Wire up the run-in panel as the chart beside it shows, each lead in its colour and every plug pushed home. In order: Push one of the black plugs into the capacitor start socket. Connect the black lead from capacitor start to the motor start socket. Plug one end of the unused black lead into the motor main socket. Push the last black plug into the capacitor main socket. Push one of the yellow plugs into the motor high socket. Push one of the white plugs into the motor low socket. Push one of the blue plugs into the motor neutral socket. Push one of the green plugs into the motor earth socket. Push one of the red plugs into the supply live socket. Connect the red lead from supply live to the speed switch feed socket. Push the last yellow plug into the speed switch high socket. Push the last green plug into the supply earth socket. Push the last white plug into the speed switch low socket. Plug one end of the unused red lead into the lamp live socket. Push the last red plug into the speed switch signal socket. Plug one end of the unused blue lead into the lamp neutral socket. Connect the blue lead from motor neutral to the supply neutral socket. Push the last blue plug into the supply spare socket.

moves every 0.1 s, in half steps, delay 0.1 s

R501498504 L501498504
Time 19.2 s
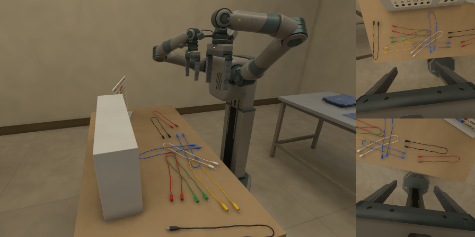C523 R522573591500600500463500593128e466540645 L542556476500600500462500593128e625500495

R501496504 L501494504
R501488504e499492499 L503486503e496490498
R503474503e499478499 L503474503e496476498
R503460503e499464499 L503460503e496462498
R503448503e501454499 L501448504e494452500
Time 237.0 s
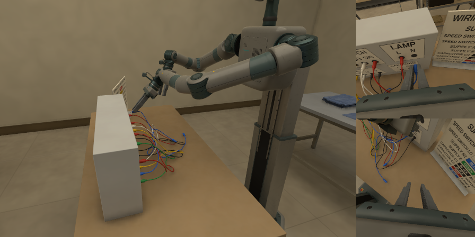C523 R472602589478594474425501566034e542562667 L433611532437575478468501595012e526556478

hold
hold
hold
hold
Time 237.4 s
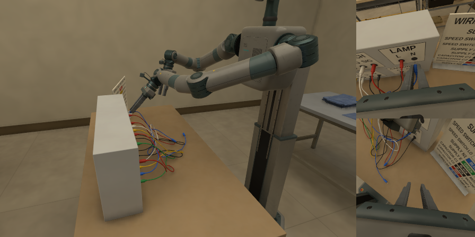C523 R472602589478594474425501566034e542562667 L432611532437574479469501595012e526556478

hold
hold
hold
L503496497
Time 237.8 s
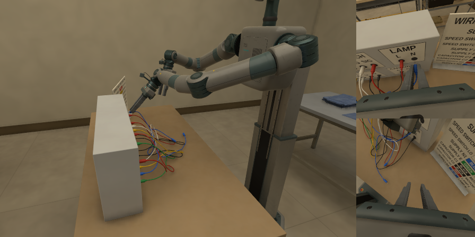C523 R472602589478594473425501566034e542562667 L432611532437574479469501595012e526556478

hold
L500496497
L496498496
L492498494
L487498493
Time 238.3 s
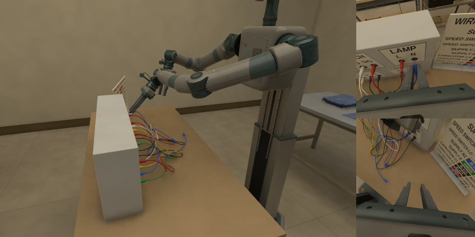C523 R472602589478594474425501566034e542562667 L431611532437574479469501595012e526556478

L487498493
L487498493
L489498494
hold
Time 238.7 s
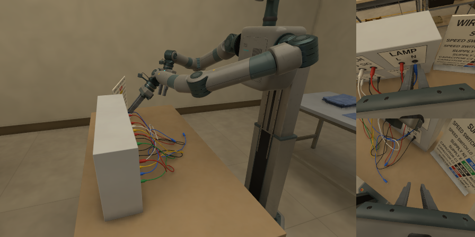C523 R472602589478594474425501566034e542562667 L429611531437574478469501595012e526555479

hold
hold
hold
hold
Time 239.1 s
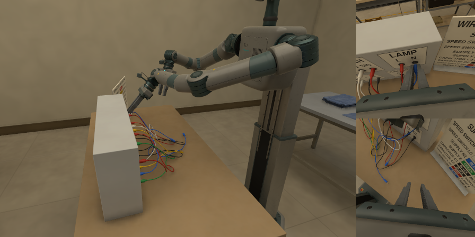C523 R472602589477594474425501566034e542562667 L428611531437574479469501595012e526555480

hold
hold
L492498494
L486496491
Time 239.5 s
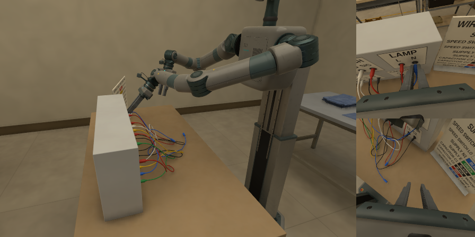C523 R472602589478594474425501566034e542562667 L428611531437574478469501595012e526555480

L479496490
L479498490
L480498491
L486498491
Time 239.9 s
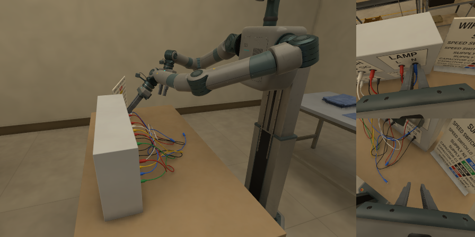C523 R472602589477594474425501566034e542562667 L426611530438575479468501595012e526554482

L496498496
L503498497
hold
R503498497
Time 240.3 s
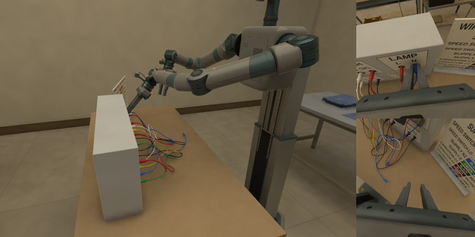C523 R472602589478594474425501566034e542562667 L426611530437575479468501595012e526554482

hold
hold
hold
hold
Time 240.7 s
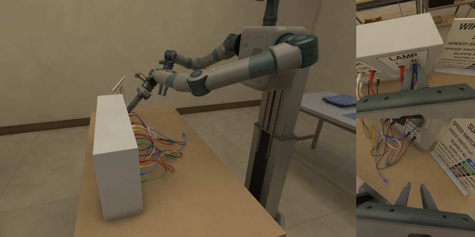C523 R472602589478594473425501566034e542562667 L426611530437575479469501595012e526554481

hold
hold
hold
hold
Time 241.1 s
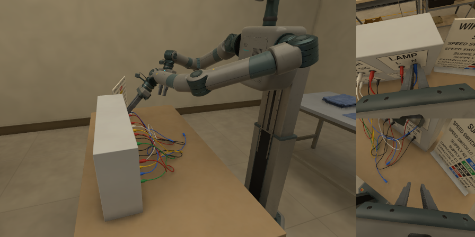C523 R472602589478594474425501566034e542562667 L426611530437574479469501595012e526554481

L503498497500500500514
hold
hold
hold
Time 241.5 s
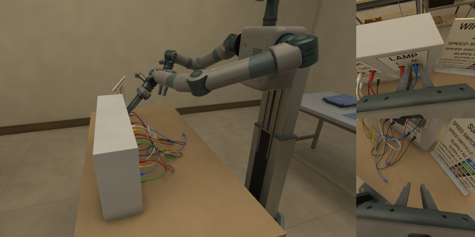C523 R472602589478594474425501566034e542562667 L426611530437575479469501595026e526554481

L508492500
L525478506501500501500
L551462515e496496479
L584456525e497500467
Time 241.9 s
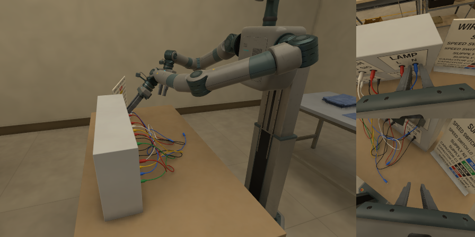C523 R472602589478594473425501566034e542562667 L427609530437574479469500595026e526554480

L611458535500502500500e501508469
L624466537500510497500e504516463
L621474537500520497508e505518456
L591490526500532494500e504514446
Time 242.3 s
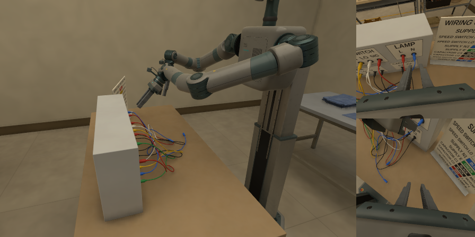C523 R472602589478594473425501566034e542562667 L444603536436574481472500596026e525556473

L562504516500542492500
L537512507502546490500
L525516503502550490500
L523516503500550492500
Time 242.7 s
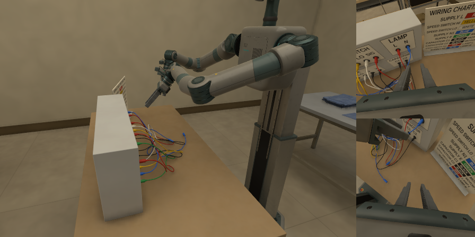C523 R472602589478594473425501566034e542562667 L454604539436577496494500600034e526558463

L523514503500550492500
L523514503497550491500
L521514502497550491500e503486448
L521516502497550491500e503484451
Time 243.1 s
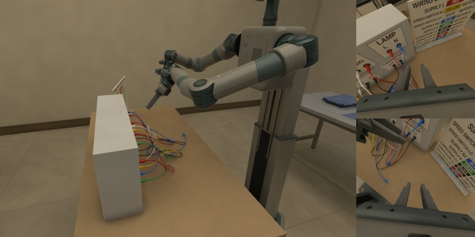C523 R472602589478594473425501566034e542562667 L457607540441580513522501598034e527558453

L521514499497550491500
L523516501497550491500
L523516498497550491500
L524514499497550491500
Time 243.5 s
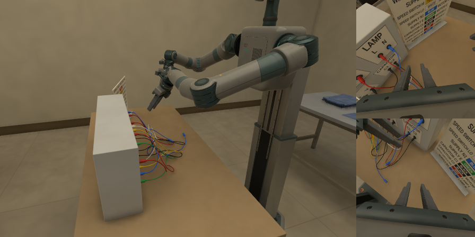C523 R472602589478594473425501566034e542562667 L460609540451583527548501588034e528555445

L523514498496550493500
L524514499497550494500
L523514498496550496500
L524514496494550494500
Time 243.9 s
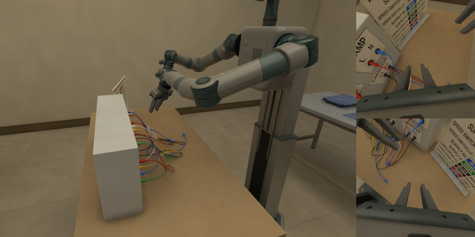C523 R472602589478594473425501566034e542562667 L463612540463585537571500571034e528553440

L526514495493550496500
L526514495493550496500
L526514495493550496500e494488508
L524514494493550496500e493488513
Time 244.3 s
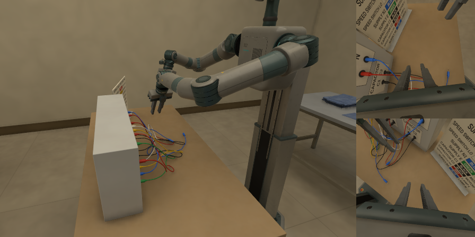C523 R472602589478594474425501566034e542562667 L467615539479588542589500545034e528551439

L524514494492550497500
L524516494493550498500
L524514494493550498500
L523516492493550498500
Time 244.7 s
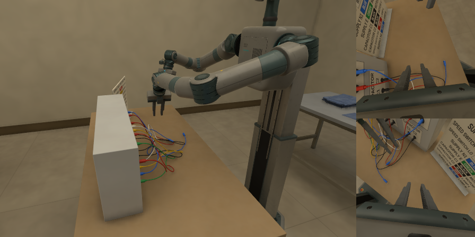C523 R472602589478594474425501566034e542562667 L470618539491590543598500521034e527550441

L523514492492550500500
L523514492492550500500
L523514489490550501500
L523514489491550503500
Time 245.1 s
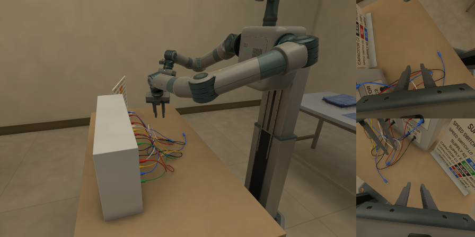C523 R472602589478594474425501566034e542562667 L473621537503592540600500493034e526550445

L523514489491550503500
L522516488491550503500
L521516491491550503500e490492542
L521514491493550504500e492492538
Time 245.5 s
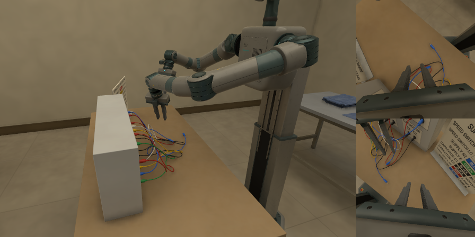C523 R472602589478594474425501566034e542562667 L476624536512594533594500465034e525550450

L520514489493548504500e492494538
L520514489493548504500e495496535
L519514488493550504500e495494535
L519514488494550506500
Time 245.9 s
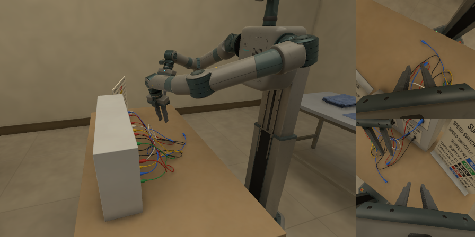C523 R472602589478594474425501566034e542562667 L479626534518595525581500441034e524549454

L519514488494550506500
L519514488494550508500
L519514488494550508500
L517514489496550507500
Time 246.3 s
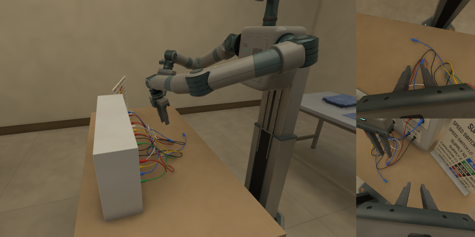C523 R472602589478594474425501566034e542562667 L482629533521596516561500420034e523548458

L516514490496550507500
L514516489496550507500
L516516488497550508500
L516514488497548508500e498496510
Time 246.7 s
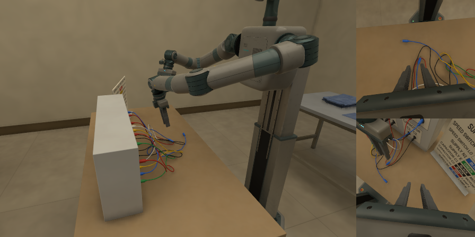C523 R472602589478594474425501566034e542562667 L484632531521598508536500407034e523548461

L517514489498548510500e497494506
L519520491500548508500
L523528492500546508500
L528542492500534506500
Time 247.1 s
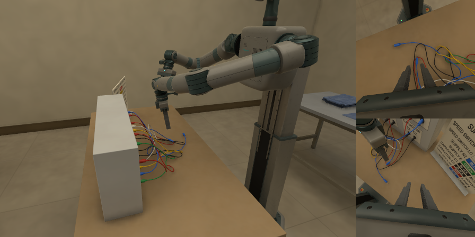C523 R472602589478594474425501566034e542562667 L486635530517599502509500400034e523548461

L531546495500520503500
L523536495
hold
hold
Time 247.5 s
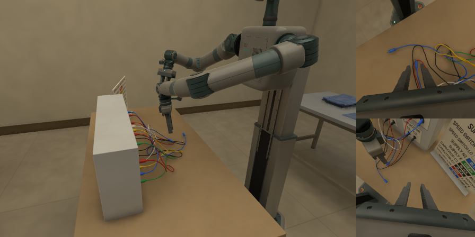C523 R472602589478594474425501566034e542562667 L490642529515599500497500400034e524551460

hold
hold
L501518499500504503487
L501538499500506503500
L503558500501508504500
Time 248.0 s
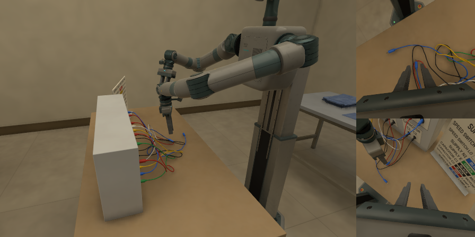C523 R472602589478594473425501566034e542562667 L490643529515599500497500400023e524552460

L503564500501508504500
L503558500
L503544500
L501526499
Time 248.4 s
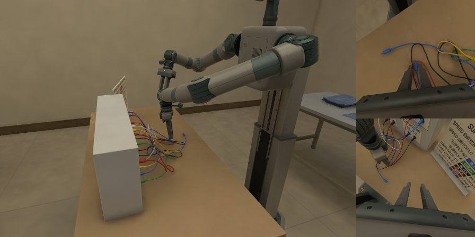C523 R472602589478594474425501566034e542562667 L490653529513599499492500400021e526558462

L501512499
hold
L504500499500500500479
hold
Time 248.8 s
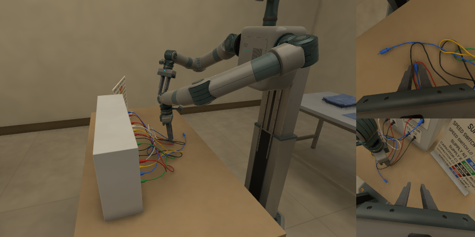C523 R472602589478594474425501566034e542562667 L490656529513599499492500400021e527560463

hold
hold
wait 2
L501470499e492480500
L501442499e485462490
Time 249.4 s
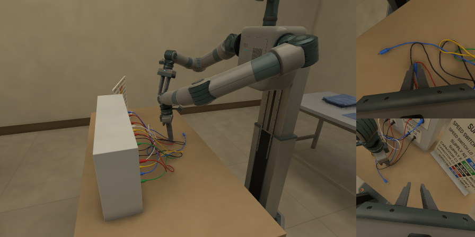C523 R472602589478594474425501566034e542562667 L490656529513599499492500400012e527560464

L500412497500490500500
L503400497499480499500
L503414494500466497500
L503438494499458496500
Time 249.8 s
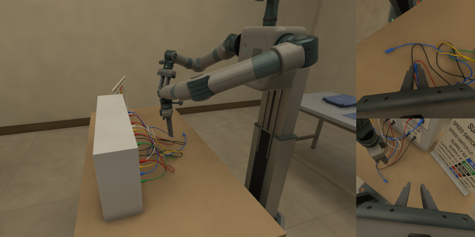C523 R472603589478594473425501566034e542562667 L490645529513599500496500400012e525553460

L503458494500452494500
L500466494502450496500
L499468493502450496500
L500468494502450496500
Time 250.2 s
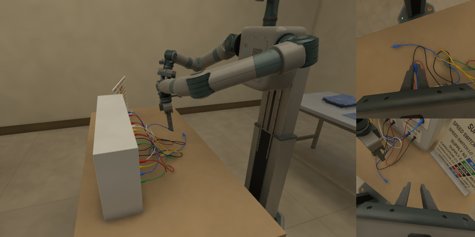C523 R472602589478594473425501566034e542562667 L490637528515599503521500402012e524550456

L500468494502450496500e499488482
L500470494502448496500
L499470496502448496500
L499470496503450497500
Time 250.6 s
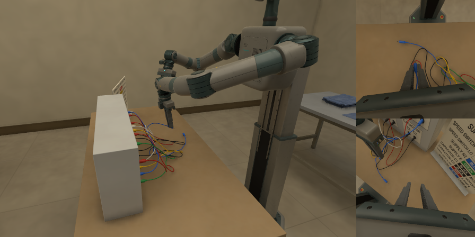C523 R472602589478594474425501566034e542562667 L489632528515598508548500412012e524548451

L499470496503450497500
L500468494503450497500
L499470496503450497500
L499470496503450497500
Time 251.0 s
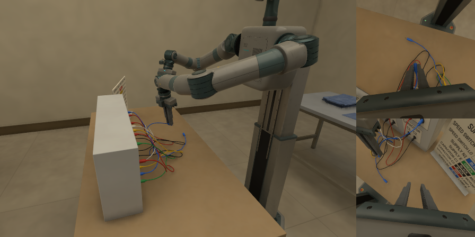C523 R472602589478594473425501566034e542562667 L489627527514598514571500430012e525547447

L499470496503448497500
L499468496503448497500e503490475
L497468494504448499500e505488470
L497468494504450499500
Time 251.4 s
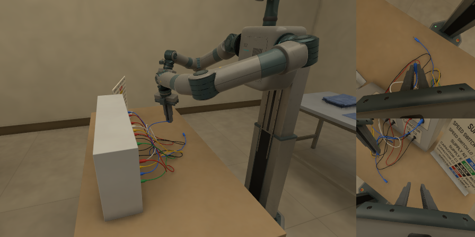C523 R472602589478594473425501566034e542562667 L488623527510598519588500453012e526547442

L497470494506450497500
L497470491506450497500
L497472491506450500500
L497474489506450500500
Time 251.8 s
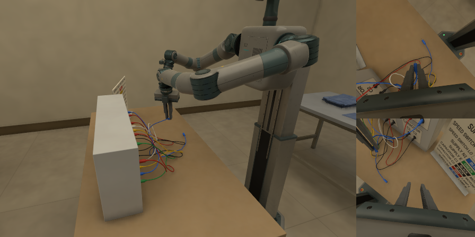C523 R472602589478594473425501566034e542562667 L487618526505597524598499480012e527545437

L500478486508450500500
L502482484508450500500
L503484480510450502500
L502484479510450502500
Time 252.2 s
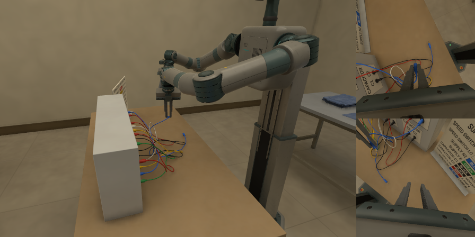C523 R472602589478594473425501566034e542562667 L487614524498596528600500509012e529546430

L502486479510450502500e518506461
L502486479510450502500
L502486479510450504500
L502486476510450504500
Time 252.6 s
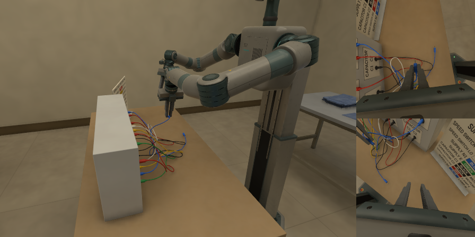C523 R472603589478594473425501566034e542562667 L486612521488594531593500537012e532547424

L502486476508450506500
L501486475508450506500
L501486475507450507500
L501486475507450507500
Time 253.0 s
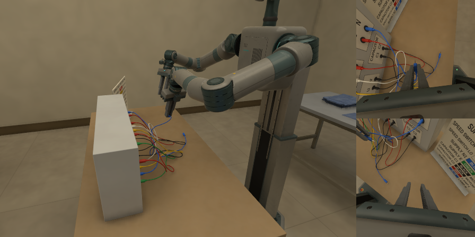C523 R472602589478594473425501566034e542562667 L486610517477592531579500561012e536549418

L502486476507450507500
L501486475505450509500
L502486473505450509500
L501486472505448509500
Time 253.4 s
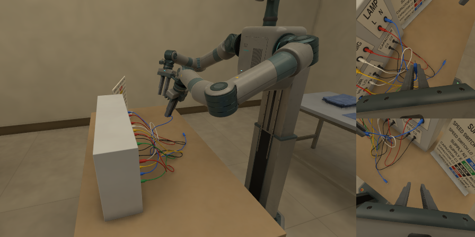C523 R472602589478594473425501566034e542562667 L486608513465590526559500581012e538553416

L501484472504448510500
L502484470504450510500
L504486466503450511500
L505486456501450510500e504516507
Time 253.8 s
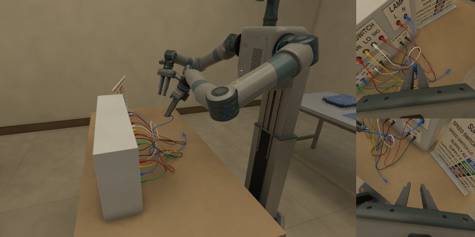C523 R472602589478594474425501566034e542562667 L486606509454587516533500594012e539557417

L507488438501450510500e509512495
L511490418501450510500e519512479
L512496400501454510500e531512463
L511496390498460510500
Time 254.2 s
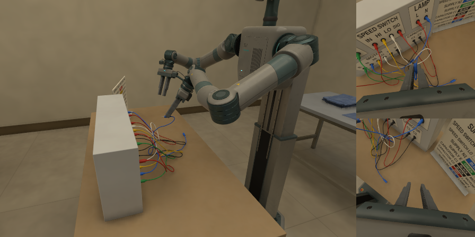C523 R472603589478594473425501566034e542562667 L486604500446584503506500600012e541559416

L513498389497466508500
L514500390498470507500
L514500390498470507500
L514500393498472507500e548500443
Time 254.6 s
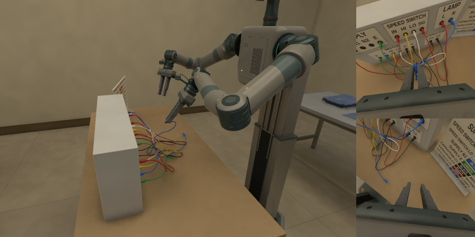C523 R472602589478594473425501566034e542562667 L488604482443582491485500599012e548561407

L512500406498476507500e541496453
L510500424498482504500e532492461
L510500452497488503500
hold
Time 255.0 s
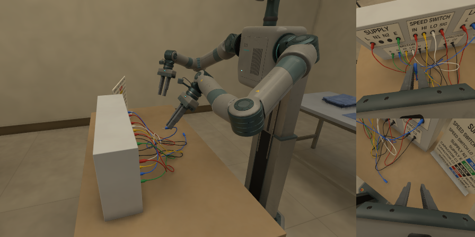C523 R472602589478594473425501566034e542562667 L489605467442580483471500596012e555561399

hold
hold
L503498497
hold
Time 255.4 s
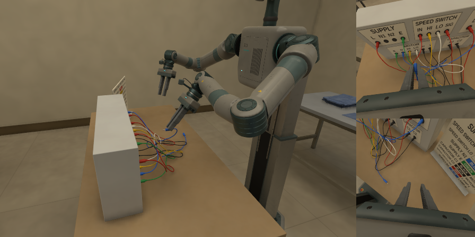C523 R472602589478594473425501566034e542562667 L490605464442579480468501595012e556561398

hold
hold
L503498497
hold
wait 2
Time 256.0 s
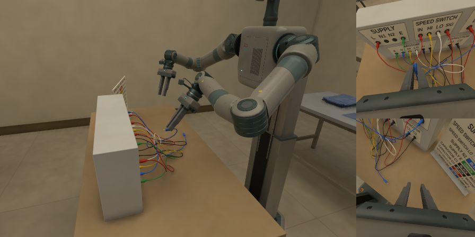C523 R472602589478594474425501566034e542562667 L490605463442579480469501595011e557561397

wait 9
L501502477501500501500
L498504455
L497506431
L498506419
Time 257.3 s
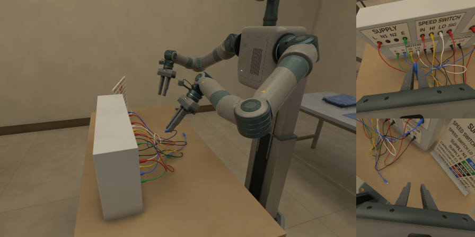C523 R472603589478594473425501566034e542562667 L489605460442579480468500595011e559560395

L498506411
L497506409e561476445
L497506409e561476448
L494508409e558472451
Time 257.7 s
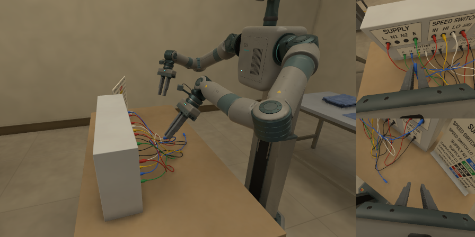C523 R472602589478594473425501566034e542562667 L488607445442579481469500595011e568558386

L490510411
L481510413
L468512423
L452512435501498501500
